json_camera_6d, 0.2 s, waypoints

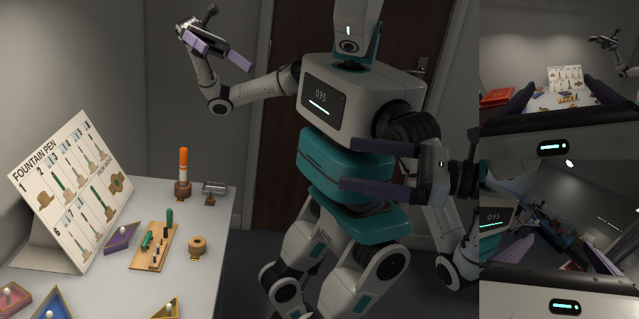R -32 -250 1107, 45 50 -74, -78 -20 -60, 128. L 209 5 840, -94 -15 31, 34 -52 78, 128. Camera 782, 7 -89 -45
{"right": {"position": [-0.032, -0.250, 1.107], "rotation": [0.443, -0.846, -0.297, -0.776, -0.197, -0.599], "gripper": 0.128}, "left": {"position": [0.209, 0.005, 0.840], "rotation": [-0.038, -0.838, -0.544, 0.340, -0.523, 0.782], "gripper": 0.128}}

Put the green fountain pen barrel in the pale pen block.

{"right": {"position": [-0.033, -0.231, 1.087], "rotation": [0.414, -0.828, -0.377, -0.795, -0.127, -0.594], "gripper": 0.128}, "left": {"position": [0.208, 0.005, 0.840], "rotation": [-0.038, -0.838, -0.544, 0.334, -0.524, 0.783], "gripper": 0.128}}
